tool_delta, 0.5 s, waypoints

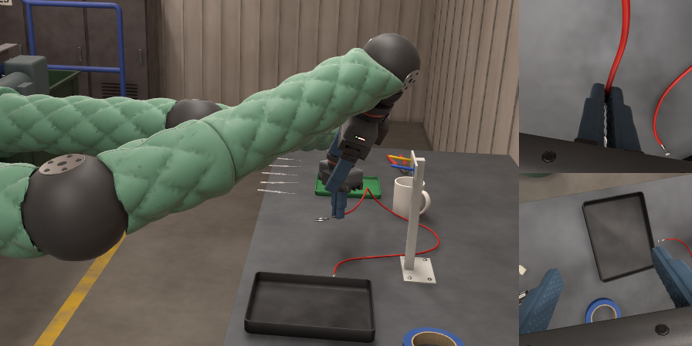R 132 384 1073, -30 89 35, 13 -32 94, 87. L 205 673 1546, 0 100 -2, 56 -2 -83, 5. Camera 755, 1 35 94, 100 -2 0

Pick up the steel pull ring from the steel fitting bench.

R503538524487516496485 L438521415473484488495
